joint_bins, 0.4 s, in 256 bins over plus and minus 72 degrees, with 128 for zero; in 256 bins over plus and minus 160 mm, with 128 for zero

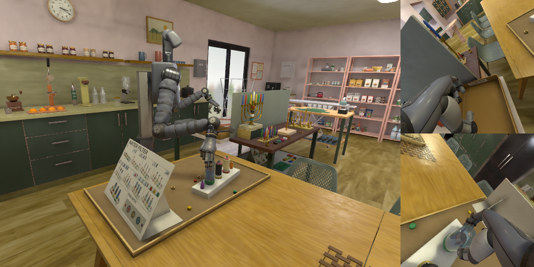R joints -15 22 28 112 -12 -107 87, 265 -551 915, 1 -1 -100, -42 -91 0, 47, tips 14 14 124, 24 76 126, 6 77 126, -10 43 56, -22 41 51. L joints 4 32 11 117 51 -88 -21, 460 320 1018, 0 0 -100, -86 51 0, 28, tips 16 -17 107, 16 -77 108, 6 -44 74, -10 -41 66, -21 -39 59. Torso joints 838. Base. Camera 56 -1550 1361, 14 95 -27, 99 -14 3

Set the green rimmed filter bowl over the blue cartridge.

128 128 128 128 128 128 128 154 129 124 128 128 133 128 128 132 128 128 127 131 127 129 130 128 128 128 128 128 128 128 75 128 128 128 128 128 128 128 128 128 128 128 128 128 128 128 128 128 128 128
